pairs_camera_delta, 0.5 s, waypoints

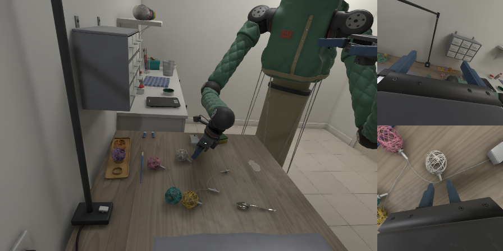R 31 122 891, -48 72 51, 33 -39 86, 31. L 377 -202 527, -100 2 -10, -9 -50 86, 110. Camera 557, 10 -89 -44

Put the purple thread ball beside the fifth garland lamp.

R: position x=-10 y=+15 z=+14 rotation rx=+0.2 ry=-0.1 rz=-0.2 grip=-7 | L: position x=+1 y=+0 z=+0 rotation rx=-0.1 ry=+0.0 rz=+0.0
